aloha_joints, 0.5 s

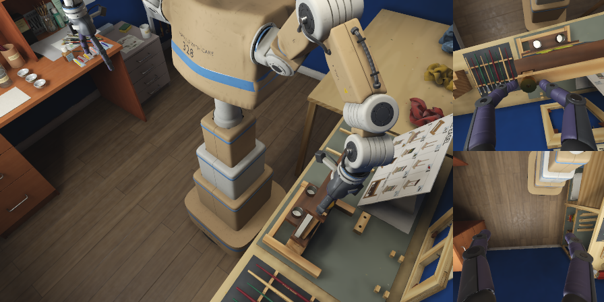R joints 146 27 -114 104 -83 48 70, 338 -231 541, 0 0 -100, 0 100 0, 126, tips 0 -74 146, 0 74 147. L joints 155 26 120 105 20 44 125, 228 579 401, 2 -12 -99, -100 8 -3, 37, tips 0 27 146, 0 -26 147. Torso joints 646. Base. Camera 643 673 1100, -41 -46 -79, -68 73 -6
[2.704, 0.453, 2.086, 1.840, 0.349, 0.771, 2.179, 0.29, 0.000, 0.027, 0.146, 0.000, -0.026, 0.147, 2.548, 0.464, -1.987, 1.820, -1.455, 0.840, 1.220, 1.00, 0.000, -0.074, 0.146, 0.000, 0.074, 0.147, 0.646, 0.000, 0.000, 0.000]

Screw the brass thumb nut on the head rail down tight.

[2.710, 0.457, 2.091, 1.840, 0.337, 0.774, 2.231, 0.21, 0.000, 0.022, 0.146, 0.000, -0.021, 0.147, 2.548, 0.464, -1.987, 1.820, -1.455, 0.840, 1.220, 1.00, 0.000, -0.074, 0.146, 0.000, 0.074, 0.147, 0.646, 0.000, 0.000, 0.000]
